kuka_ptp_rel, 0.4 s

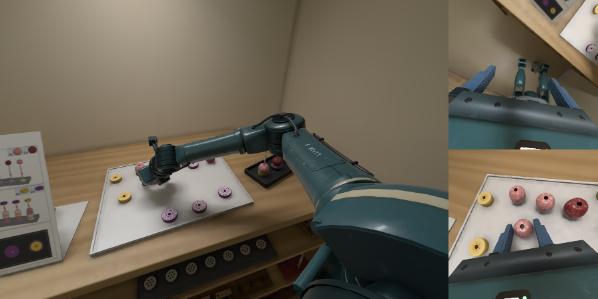R joints 87 41 -104 89 -134 46 64, 650 -200 27, 71 7 -70, 10 -99 1, 43. L joints 146 40 -112 101 -47 99 -124, 375 181 323, 0 0 -100, 0 -100 0, 110. Torso joints 355. Base. Head -41 31. Camera 97 -59 447, 65 -56 -51, -66 -76 0

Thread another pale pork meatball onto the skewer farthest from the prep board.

R: GRIP(33.0)
